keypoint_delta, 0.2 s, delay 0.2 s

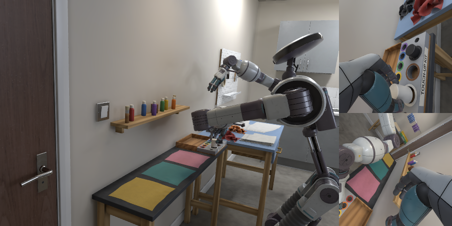R 335 175 1914, -37 91 20, -47 0 -89, 58, tips 21 18 153, 30 97 154, 6 97 154. L 374 542 1842, -38 92 -10, 30 2 -95, 38, tips 22 -28 153, 30 -87 155, 6 -86 155. Base. Camera 1437, 1 19 98, 100 -6 0

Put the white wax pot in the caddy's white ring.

R500500500502500503498500495t500500500i500501500m500500500 L500511500496500516505500488t501489498i500507499m500504498 B500500500
